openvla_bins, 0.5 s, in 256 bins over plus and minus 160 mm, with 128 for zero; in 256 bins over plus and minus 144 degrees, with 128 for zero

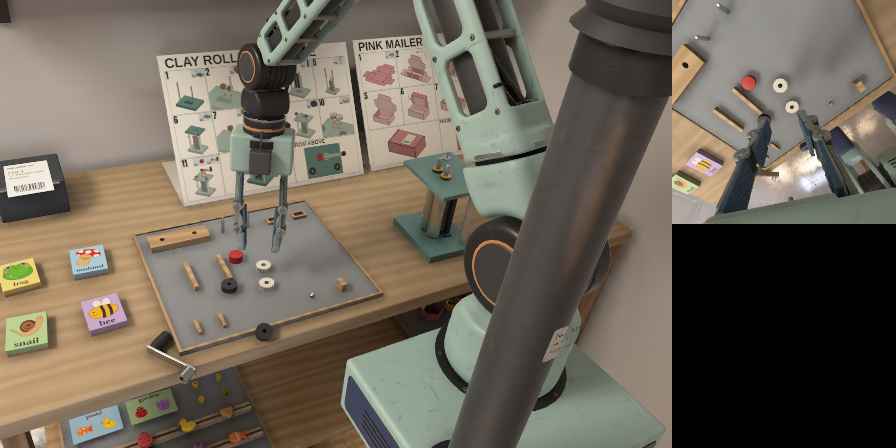R -127 21 993, -9 90 42, 100 8 5, 43. Base. Camera 698, 9 -82 -57

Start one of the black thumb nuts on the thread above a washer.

92 166 129 137 120 123 79 128 128 128
